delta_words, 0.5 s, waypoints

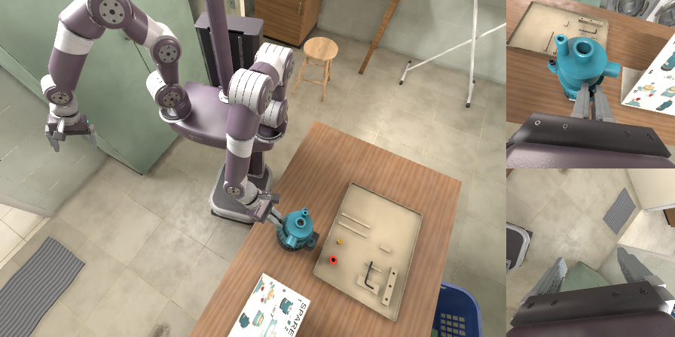R -630 651 422, -36 90 -23, -84 -42 -33, 94. L 66 785 186, 61 71 -35, -49 -1 -87, 11. Base. Camera 1004, -3 89 45, 100 3 0

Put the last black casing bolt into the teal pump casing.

R right 0 tipaway 0 L right 1 down 15 tipaway 0 close 11 B500500500
